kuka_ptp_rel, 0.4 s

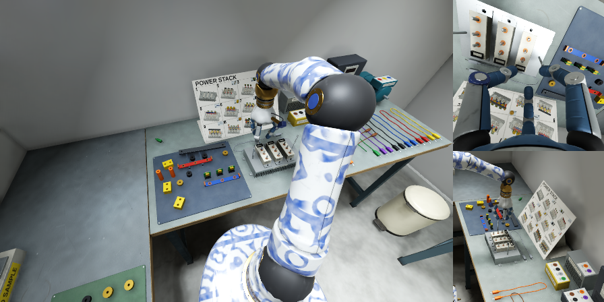R joints 34 28 30 91 -16 68 -85, 517 -109 154, -6 -2 -100, 10 99 -3, 42, tips 0 -30 146, 25 15 146, -24 14 146. Torso joints 523. Base. Camera 16 135 690, 64 -13 -76, -20 -98 0

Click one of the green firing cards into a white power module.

PTP_REL {A1 -5.96, A2 -4.77, A3 -3.85, A4 7.92, A5 5.20, A6 -5.68, A7 28.90}
GRIP(30.7)
SET_thumb({thumb_x 0.0, thumb_y 1.1, thumb_z 1.0})
SET_index({index_x -0.4, index_y -0.1, index_z 1.6})
SET_middle({middle_x 0.9, middle_y -0.7, middle_z 0.7})
